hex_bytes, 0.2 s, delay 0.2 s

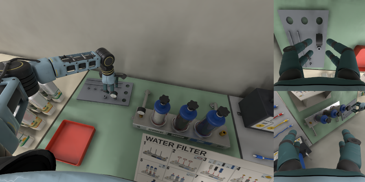R 500 247 131, -42 88 23, -70 -48 53, 112, tips 19 -66 131, 19 66 131, -19 66 131, -19 -66 131. L -143 578 451, -1 100 0, -15 0 -99, 35, tips 19 26 131, 19 -26 131, -19 -26 131, -19 26 131. Base. Head 14 53. Camera 1501, 0 80 60, 100 0 0

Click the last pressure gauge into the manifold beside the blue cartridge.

8008008008008008000008008008008008008008008008008008008008047F586D800800800AEC800800800800800800800800800800800800800800800800800
